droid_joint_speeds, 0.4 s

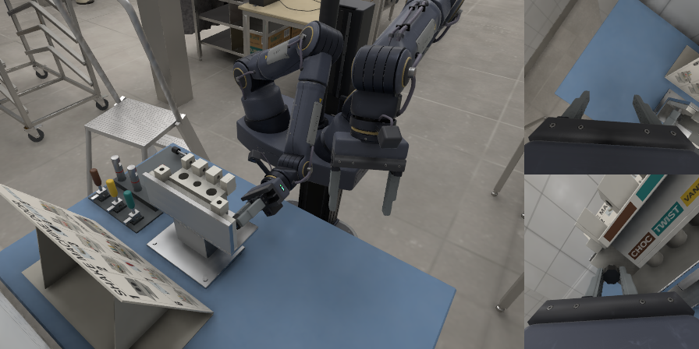R joints -76 77 -38 94 -111 52 -151, 560 143 129, 100 0 -1, 0 -70 -71, 29. L joints -12 10 -18 83 -26 68 28, 496 368 266, 29 17 -94, 50 -86 0, 80. Torso joints 500. Base. Camera 942 491 710, -60 -45 -66, -60 80 0

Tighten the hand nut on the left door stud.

[0.21, -0.14, 0.30, 0.00, -0.17, 0.23, 1.87, 0.82, 0.00, 0.00, 0.00, 0.00, 0.00, 0.00, 0.00, 0.27, 0.000, 0.000, 0.000, 0.000]
